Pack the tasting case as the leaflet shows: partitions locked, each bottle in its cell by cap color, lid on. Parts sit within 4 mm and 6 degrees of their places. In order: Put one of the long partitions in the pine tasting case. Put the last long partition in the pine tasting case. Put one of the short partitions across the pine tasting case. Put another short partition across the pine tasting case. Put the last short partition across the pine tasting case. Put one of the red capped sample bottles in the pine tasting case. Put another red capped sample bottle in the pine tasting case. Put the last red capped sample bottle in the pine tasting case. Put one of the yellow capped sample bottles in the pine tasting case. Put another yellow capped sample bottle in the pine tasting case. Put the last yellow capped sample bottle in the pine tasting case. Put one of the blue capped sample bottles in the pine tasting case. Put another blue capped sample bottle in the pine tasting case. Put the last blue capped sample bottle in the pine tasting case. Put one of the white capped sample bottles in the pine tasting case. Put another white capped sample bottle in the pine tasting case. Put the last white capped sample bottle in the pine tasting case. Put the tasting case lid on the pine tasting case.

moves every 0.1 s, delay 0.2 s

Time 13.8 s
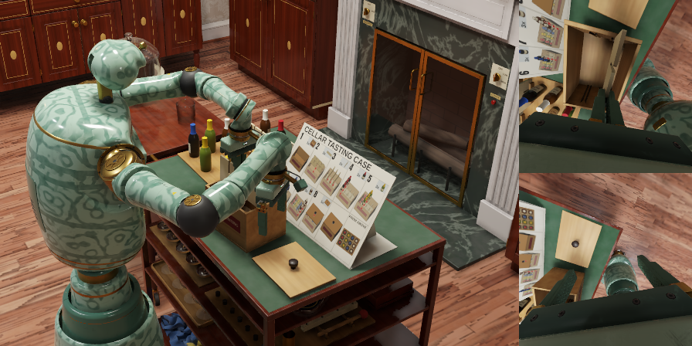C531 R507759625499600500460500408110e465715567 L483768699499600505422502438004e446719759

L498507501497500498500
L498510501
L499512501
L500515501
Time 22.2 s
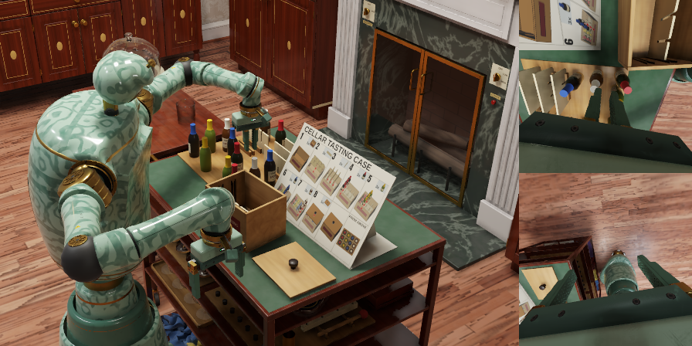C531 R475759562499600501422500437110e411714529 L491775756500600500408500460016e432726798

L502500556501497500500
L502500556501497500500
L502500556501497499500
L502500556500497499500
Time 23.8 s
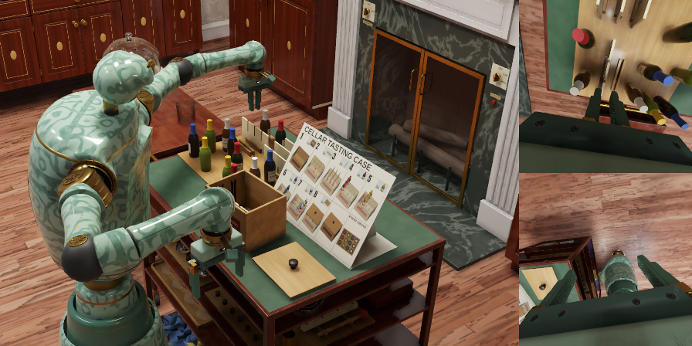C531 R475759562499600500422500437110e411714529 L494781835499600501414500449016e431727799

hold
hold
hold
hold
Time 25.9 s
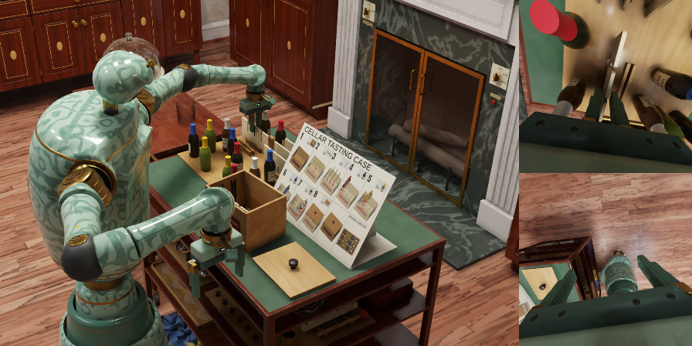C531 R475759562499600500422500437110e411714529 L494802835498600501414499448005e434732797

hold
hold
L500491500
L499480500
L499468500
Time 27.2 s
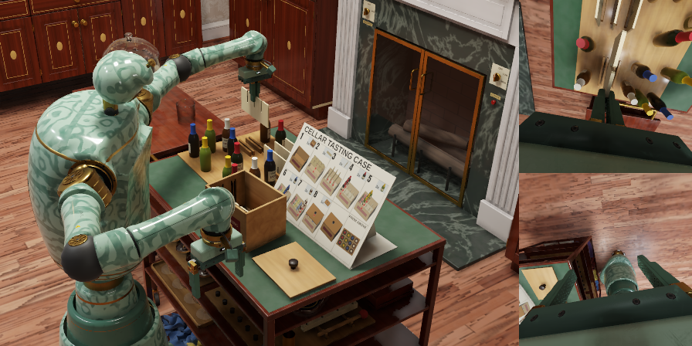C531 R475759562499600500422500437110e411714529 L494766828499600502414500449004e428724800

L498495445
L498497444499499501500
L499498444499498501500
L499498445
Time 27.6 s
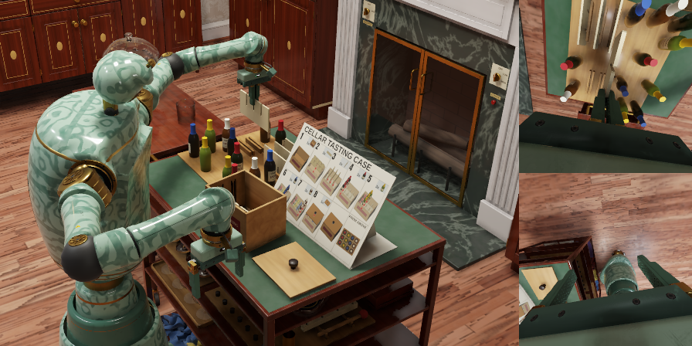C531 R475759562499600500422500437110e411714529 L494763805499600502415501447004e423723801

L499498445498498500500
L498497444498498500500
L498497444499498500500
L499497444499498500500
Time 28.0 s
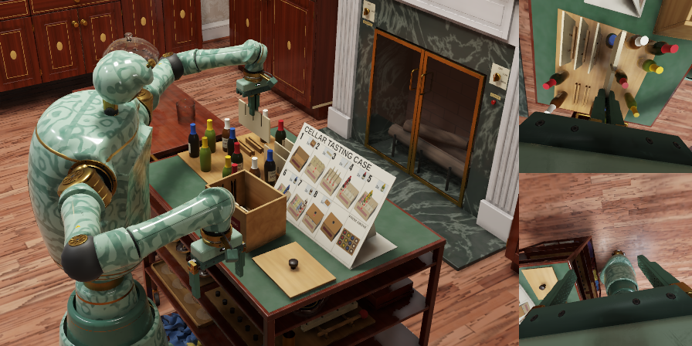C531 R475759562499600500422500437110e411714529 L494762783500600501417501444004e425723801

L499498444499498501500e523497493
L499498444499498501500e525495491
L499497445499498500500
L498497445500498500500
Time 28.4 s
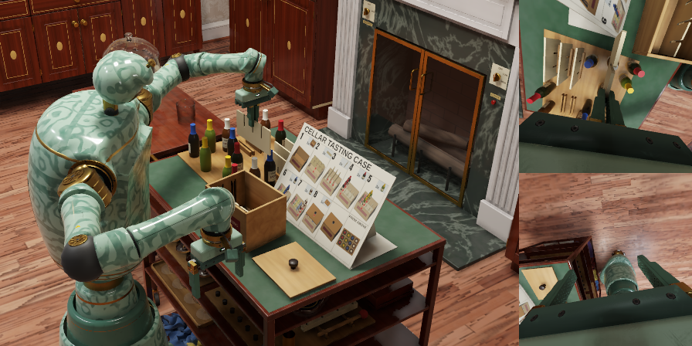C531 R475759562499600500422500437110e411714529 L493761760500600501419501442004e434722798

L498497444500498500500
L499497445499498500500
L499497445
L498497446499499500500
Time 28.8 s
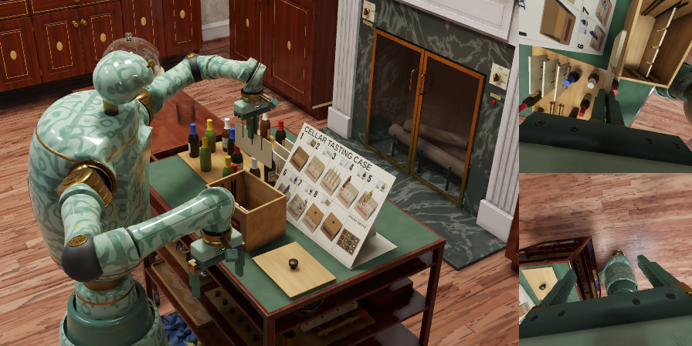C531 R475759562499600500422500437110e411714529 L493759736501600502421502439004e448720791

L498497447
L499500453500499500500
L499504461
L499509475499499500500
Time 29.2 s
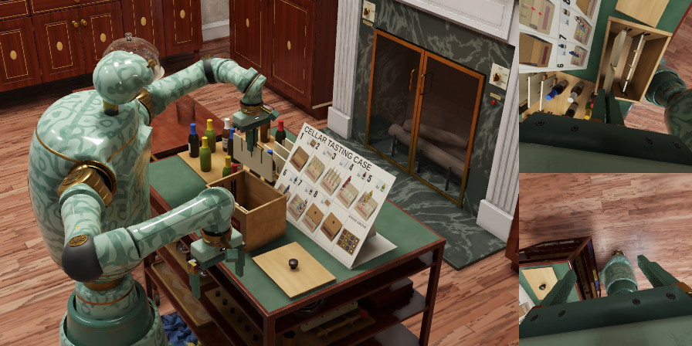C531 R475759562499600500422500437110e411714529 L493759715501600502422502438004e462717779

L500513488
L500513497
L500508500
L499504501
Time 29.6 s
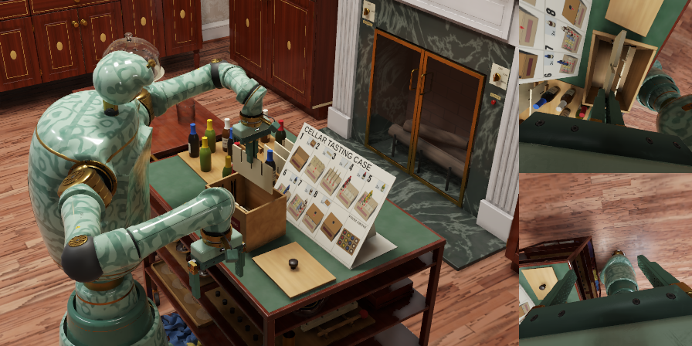C531 R475759562499600500422500437110e411714529 L493764708501600501422501437004e466719774

L499501500
hold
L500500500
hold
hold
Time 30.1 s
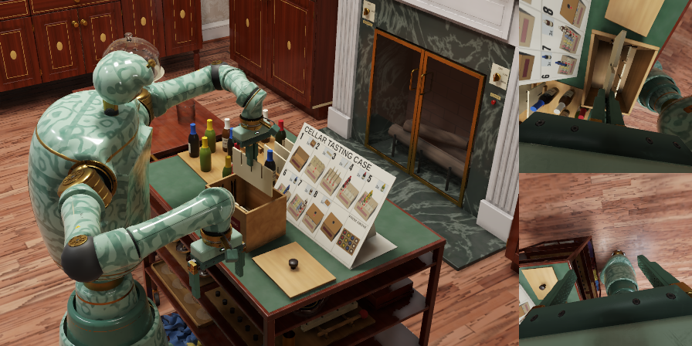C531 R475759562499600500422500437110e411714529 L493765708501600501422501437004e466720774

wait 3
L499500501
hold
hold
L499499500
hold
L499500500
L498504500498500498500
L498507500496500496500
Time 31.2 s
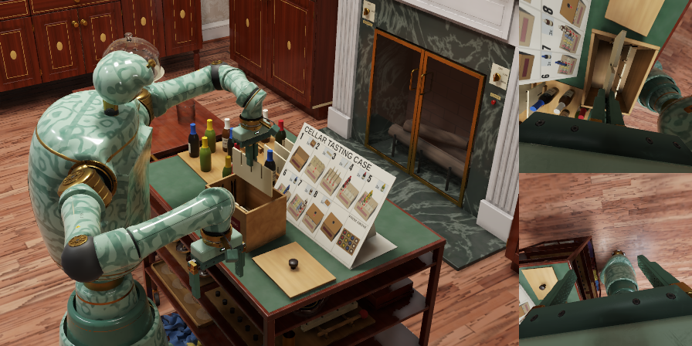C531 R475759562499600500422500437110e411714529 L493765708501600501422501437004e465720775

L498506501
L497504502
L497503502
L497502503
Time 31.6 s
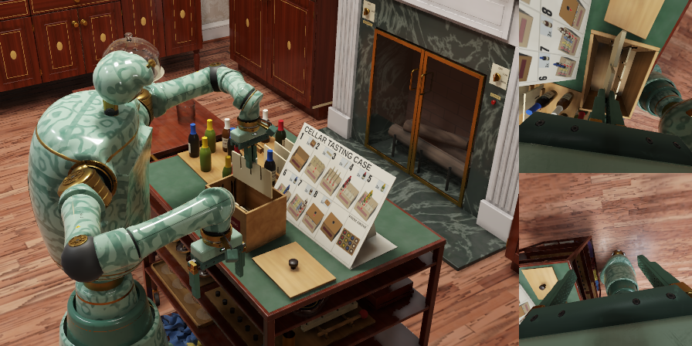C531 R475759562499600500422500437110e411714529 L492767708505600497422502437004e463723777

L499502501501500501500
L500504500503500503500
L501506499503500503500
L501507499503500502500
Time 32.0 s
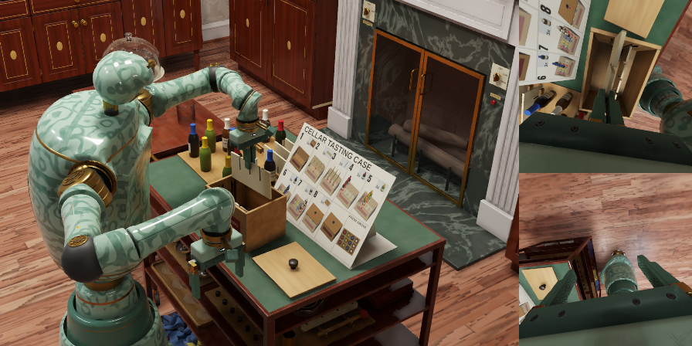C531 R475759562499600500422500437110e411714529 L492768708504600498422502437004e464723777

L500509499
L500512499
L500516500e500514499
L500518500
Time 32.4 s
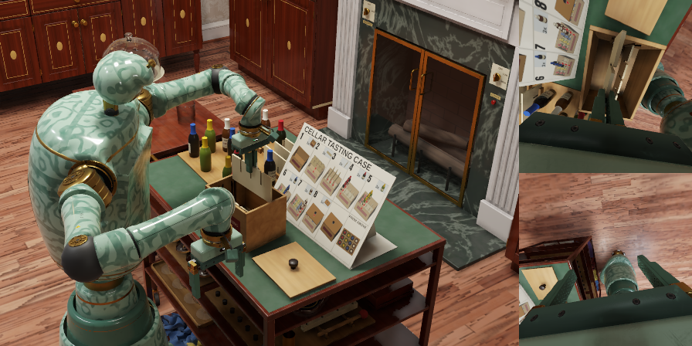C531 R475759562499600500422500437110e411714529 L492772708502600501422502437004e465725775

L499524500500500500500
L499529500
L500531500
L500531500
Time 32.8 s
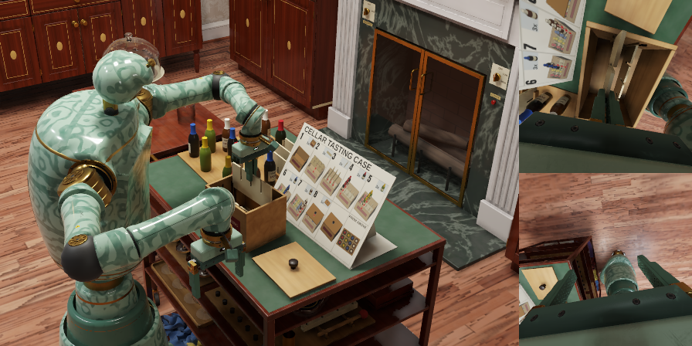C531 R475759562499600500422500437110e411714529 L492781708501600501422502438004e465732775

L499531500
L499530500
L499523500
L499516500
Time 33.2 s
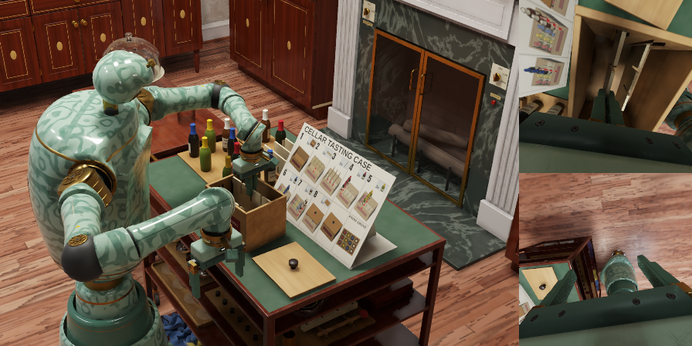C531 R475759562499600500422500437110e411714529 L492795708501600501422502438004e464740774

L499511500
L499509500
hold
hold
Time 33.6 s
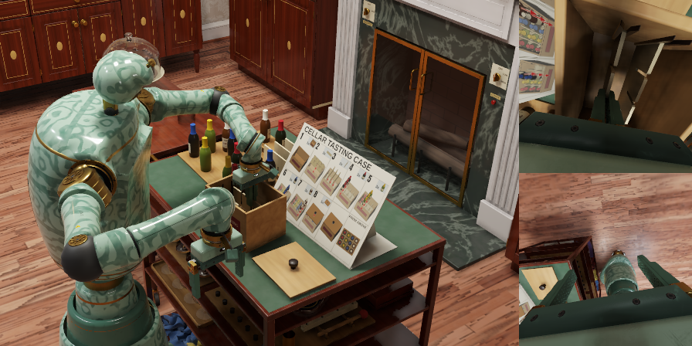C531 R475759562499600500422500437110e411714529 L492802708501600501422502438004e463743774

hold
L500500500
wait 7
L500500500500500500512
hold
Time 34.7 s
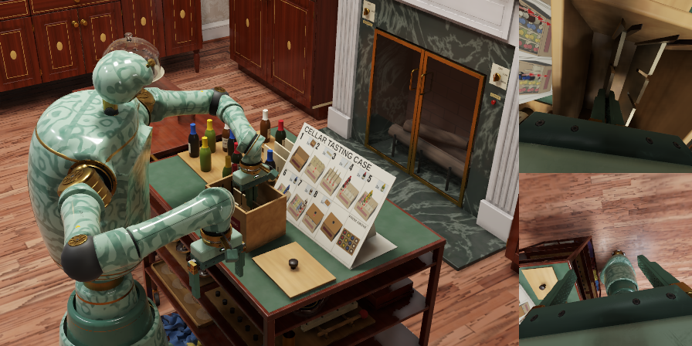C531 R475759562499600500422500437110e411714529 L492802708501600501422501438004e463743774

hold
hold
L499497500
L499490500
L499480499
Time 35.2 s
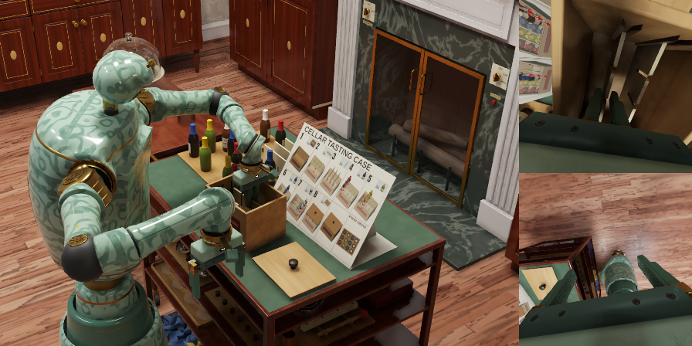C531 R475759562499600500422500437110e411714529 L492802708501600501422501438016e463743774

L499466499
L500455501
L500451507
L501455516500501501500
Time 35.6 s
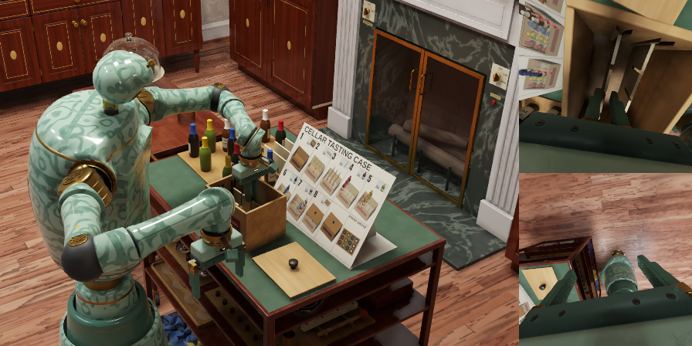C531 R475759562499600500422500437110e411714529 L492791707502600501422502438016e464735775

L503472532500502501500
L505489547500502501500
L505498554500502500500
L506499554500503500500
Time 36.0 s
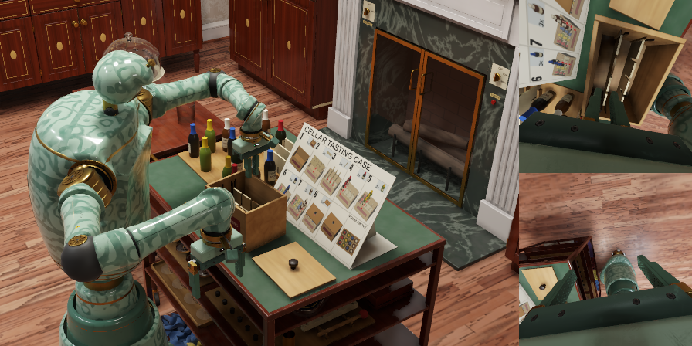C531 R475759562499600501422500437110e411714529 L493776717501600501421501439016e457728783

L507499553501503500500
L510500553501502500500
L512500552500502500500
L514500551500502500500
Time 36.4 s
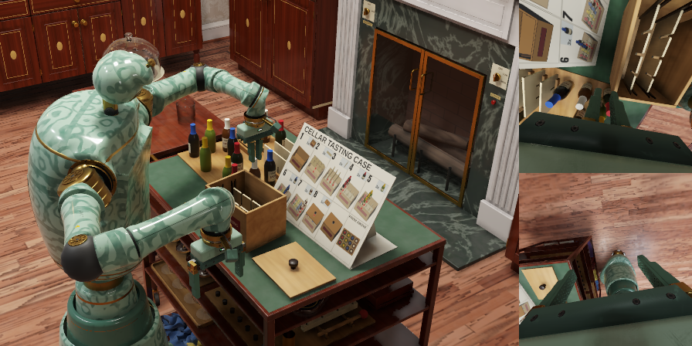C531 R475759562499600501422500437110e411714529 L496776740501600501419501442016e444728793

L517499551501502500500
L519499550501503500500
L520500549501503500500
L521500546501502499500
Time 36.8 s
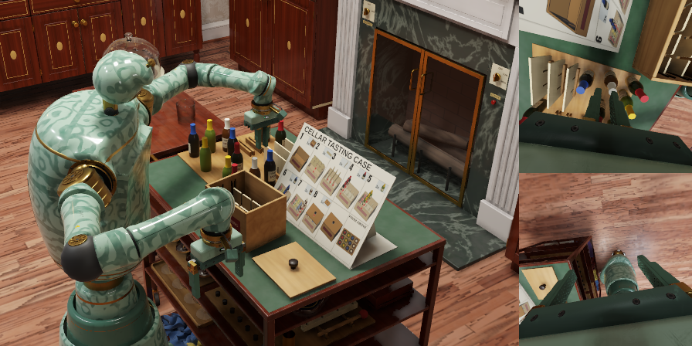C531 R475759562499600501422500437110e411714529 L503776762500600501417500445016e438728796

L519503540501502499500
L515506532
L509511520
L505514509
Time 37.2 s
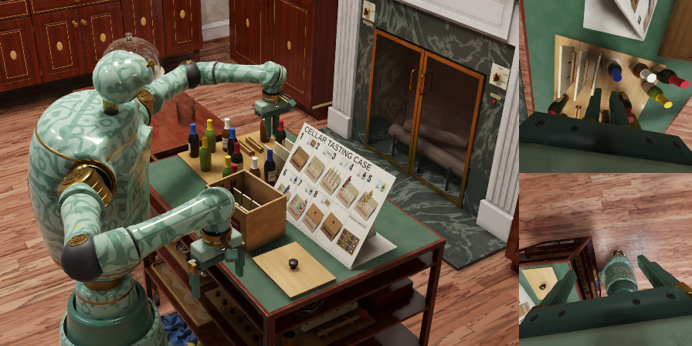C531 R475759562499600500422500437110e411714529 L510777780499600501415500448016e440729795

L502512502
L500507499
L500504499
hold
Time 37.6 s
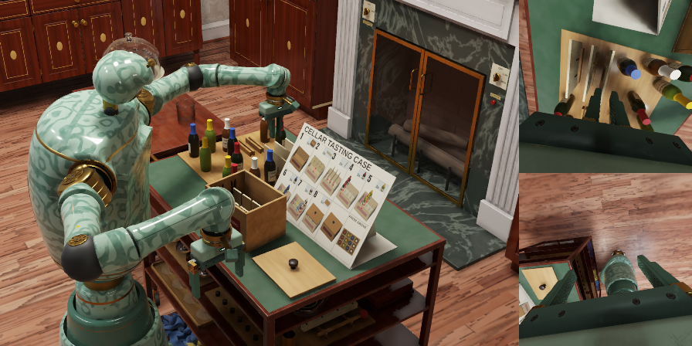C531 R475759562499600500422500437110e411714529 L512782784500600502415501448016e440730795

hold
L499501500
L499510500
L499522500499501500500
